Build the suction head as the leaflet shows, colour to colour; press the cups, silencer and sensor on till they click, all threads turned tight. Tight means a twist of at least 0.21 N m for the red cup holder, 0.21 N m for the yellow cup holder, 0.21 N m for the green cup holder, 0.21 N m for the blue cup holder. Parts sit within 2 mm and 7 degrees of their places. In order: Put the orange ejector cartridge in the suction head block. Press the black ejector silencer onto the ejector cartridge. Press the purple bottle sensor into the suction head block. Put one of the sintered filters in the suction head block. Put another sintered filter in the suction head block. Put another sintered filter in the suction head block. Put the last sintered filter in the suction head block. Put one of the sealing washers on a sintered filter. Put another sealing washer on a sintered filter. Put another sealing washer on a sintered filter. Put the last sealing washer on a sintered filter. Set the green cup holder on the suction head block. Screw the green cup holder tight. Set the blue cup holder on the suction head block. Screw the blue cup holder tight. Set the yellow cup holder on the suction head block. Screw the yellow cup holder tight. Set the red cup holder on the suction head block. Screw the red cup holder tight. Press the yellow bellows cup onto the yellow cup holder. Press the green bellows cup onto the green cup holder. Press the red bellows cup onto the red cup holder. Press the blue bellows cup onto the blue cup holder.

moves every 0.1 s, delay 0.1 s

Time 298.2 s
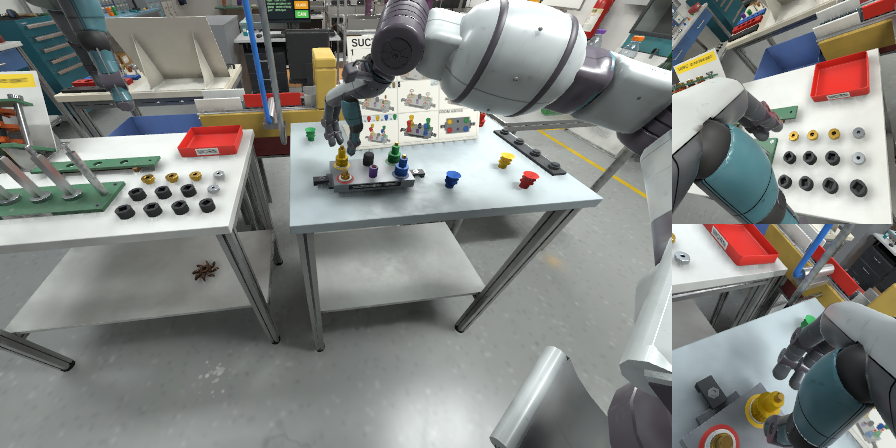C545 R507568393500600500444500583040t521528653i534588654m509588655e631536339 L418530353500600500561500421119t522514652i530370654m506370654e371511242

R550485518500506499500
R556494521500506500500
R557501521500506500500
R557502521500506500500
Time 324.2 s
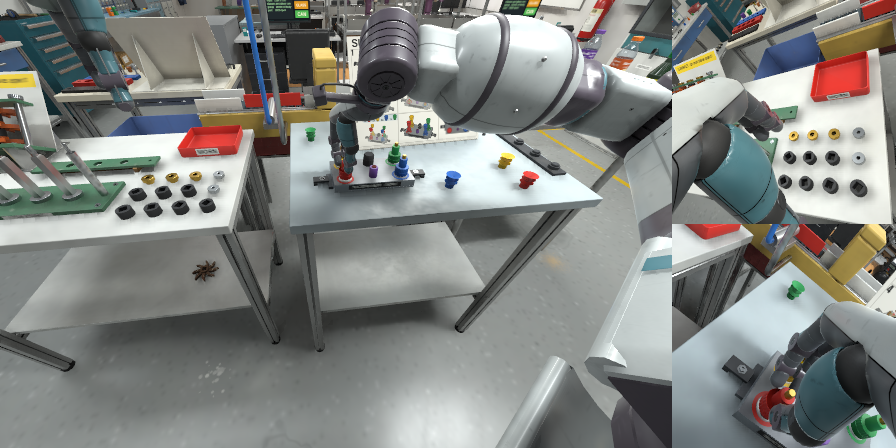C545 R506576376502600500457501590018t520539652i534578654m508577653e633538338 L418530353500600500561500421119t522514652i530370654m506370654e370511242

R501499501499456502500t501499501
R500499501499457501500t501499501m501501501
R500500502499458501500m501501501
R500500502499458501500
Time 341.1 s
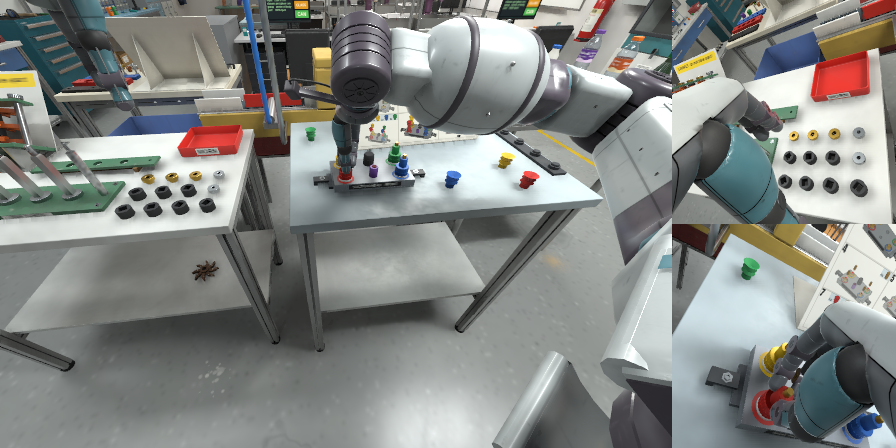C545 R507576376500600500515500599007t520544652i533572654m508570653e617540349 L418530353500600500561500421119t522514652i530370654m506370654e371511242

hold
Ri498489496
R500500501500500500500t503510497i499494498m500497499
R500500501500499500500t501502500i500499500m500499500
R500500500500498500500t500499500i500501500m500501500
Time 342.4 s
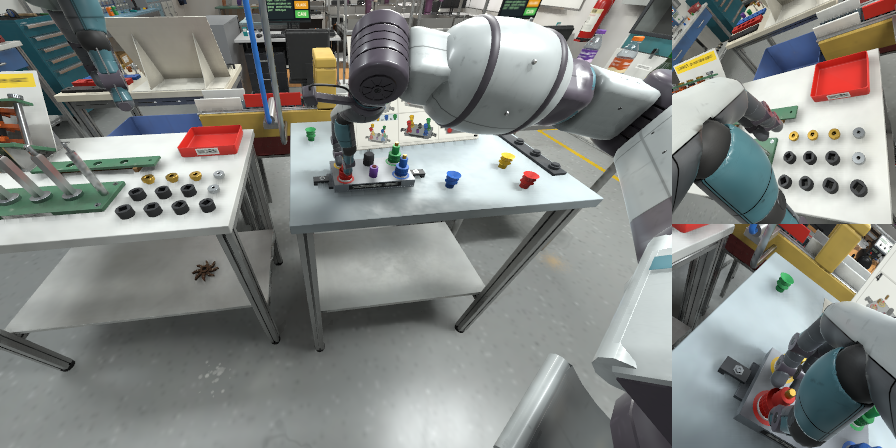C545 R507576376502600500468501595019t520538653i533578654m508576653e630539340 L418530353500600500561500421119t522514652i530370654m506370654e371511242

R502499501500454502500t501499500m501502501
R501499502499456502500i500501500m501502501
R500500502499457501500
R500500502499458501500m500501500
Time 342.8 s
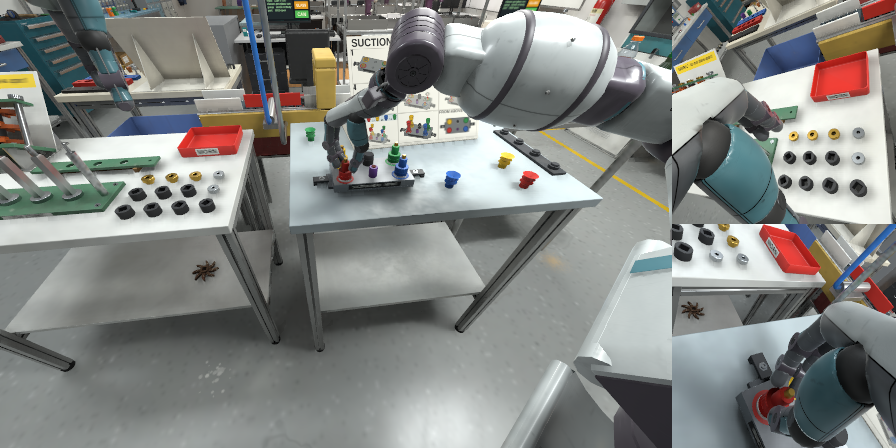C545 R507576376502600500418501558021t521537653i533579654m509578654e638537333 L418530353500600500561500421119t522514652i530370654m506370654e370511242

R500500501499458501500m500501500
R500500501498457501500e489501512
R500500501498456500500
R499500502499454500500
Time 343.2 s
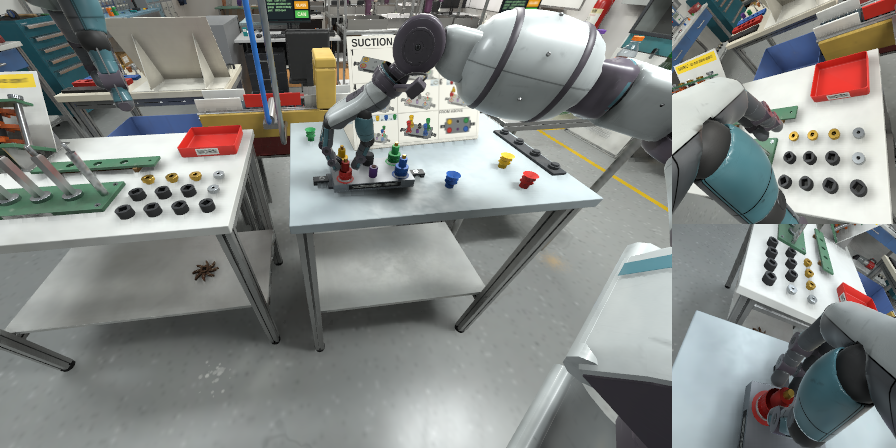C545 R507576376501600501400501503021t521537653i533579654m509579654e634538336 L418530353500600500561500421119t522514652i530370654m506370654e370511242

R499501501499450499500
R499501501498446499500
R498500501498443499500e450509534
R498500500498444498500
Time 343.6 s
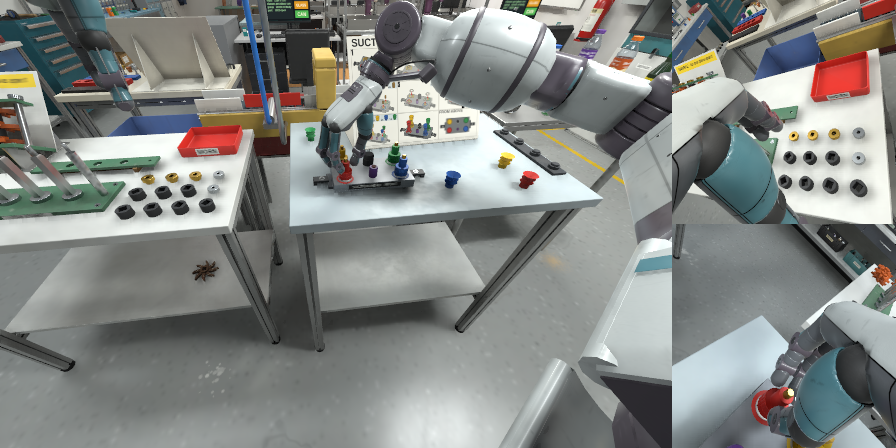C545 R507576377499600501422500438021t521537653i533579654m509579654e619542348 L418530353500600500561500421119t522514652i530370654m506370654e370511242

R498499500499447498500t501499501
R499500500499455498500e457503522
R499500500500473498500
R500499500500489498500
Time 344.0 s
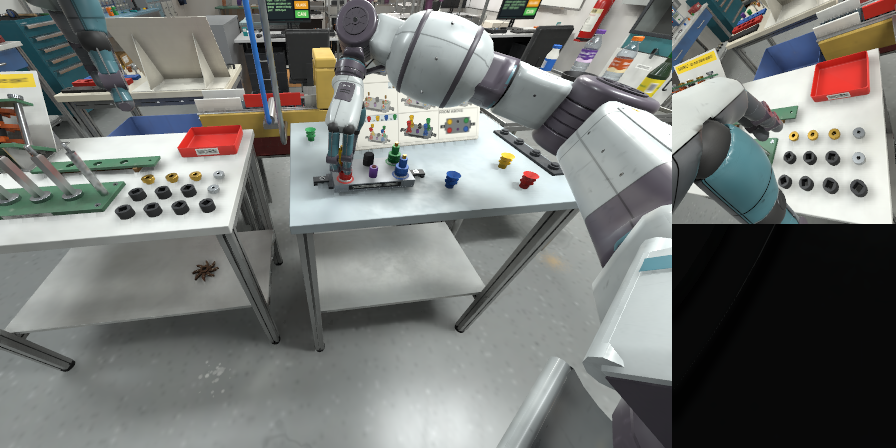C545 R506576377499600500477500403022t521536653i533579654m509579654e604543356 L418530353500600500561500421119t522514652i530370654m506370654e371511242

hold
hold
Rt500501500
Rt500505500i500497500m500497500
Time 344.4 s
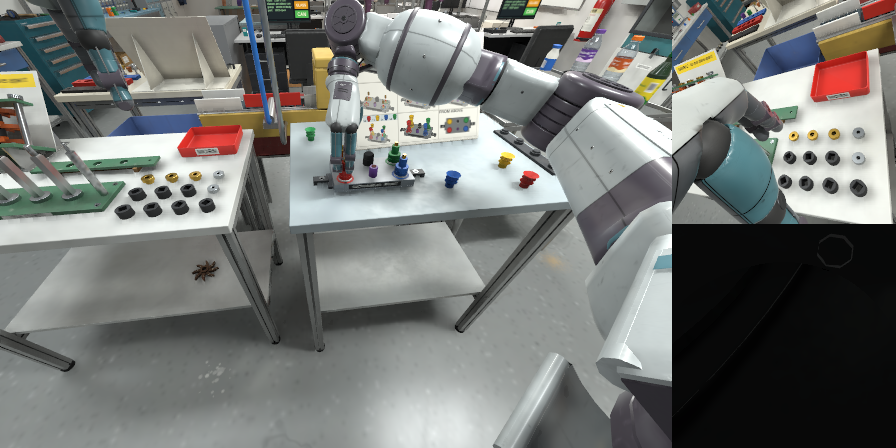C545 R506575377500600500481500402022t522536654i533579654m509579654e603543357 L418529353500600500561500421119t522514652i530370654m506370654e370511242

Rt500506500i500496500m500496500
Rt500506500i500496500m500495500
Rt500505500i500496500m500495500
Rt500500499i500496500m500495500
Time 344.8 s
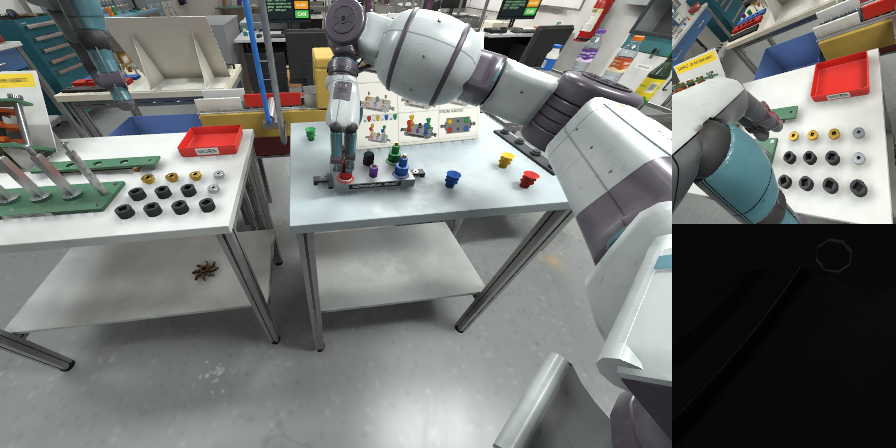C545 R506575377500600500481500402013t522541654i533575654m509575654e603543357 L418530353500600500561500421119t522514652i530370654m506370654e371511242

Rt500502499i501500500m501500500
Rt501512496i499496498m500497498
Rt502522493i498493497m499494496
Rt503526491i498490496m499491495
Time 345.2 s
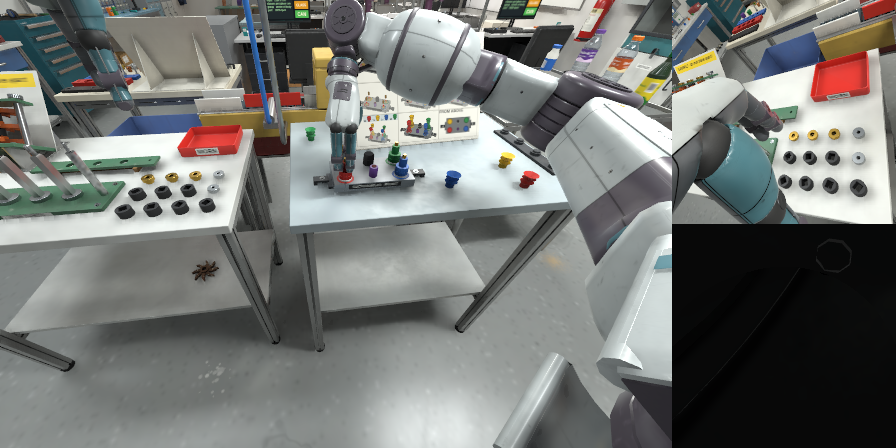C545 R506576377500600500481500402009t521543653i533573654m509572654e603543356 L418530353500600500561500421119t522514652i530370654m506370654e371511242

Rt503526491i498490497m499490496
R500500498500511500500i498489496
R500500498500529500500
R500500498501546500500t503524491i499490496m500492496
